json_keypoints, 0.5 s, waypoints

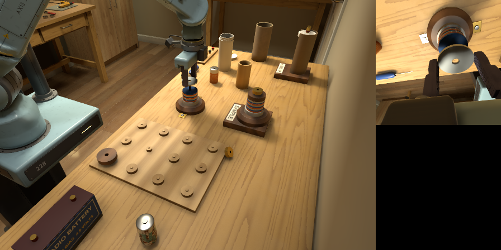R 484 355 107, 0 1 -100, 0 -100 -1, 49. Camera 785 -280 473, -35 69 -63, 90 44 -2
{"arm": {"points": [483.4, 353.6, 227.5, 484.1, 389.3, 107.8, 483.8, 320.3, 107.1]}}

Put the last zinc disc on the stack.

{"arm": {"points": [483.5, 353.8, 200.9, 484.2, 384.6, 81.2, 484.0, 325.3, 80.6]}}
